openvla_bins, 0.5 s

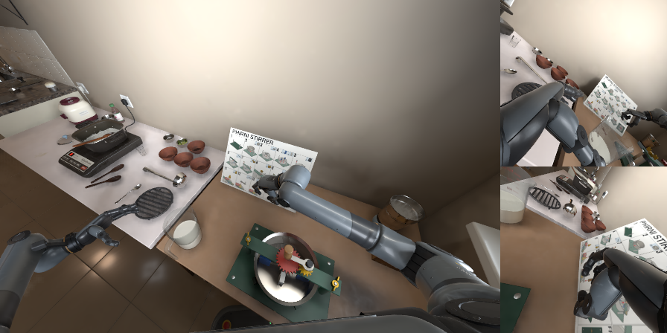R 62 127 715, -1 70 72, -70 -52 50, 15, tips 17 25 107, 26 69 109, 6 44 75, -13 40 67. L -441 204 595, 99 8 12, 2 73 -68, 96, tips 17 21 117, 30 -113 121, 6 -115 120, -19 -115 116. Base. Head -4 46. Camera 721, 0 -70 -72

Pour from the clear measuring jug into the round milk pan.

128 140 140 128 128 128 41 128 128 128 128 128 128 128 128 128 128 128 128 128 140 141 128 128 128 255 128 128 128 128 128 128 128 128 128 128 128 128 128 128 128 128 128
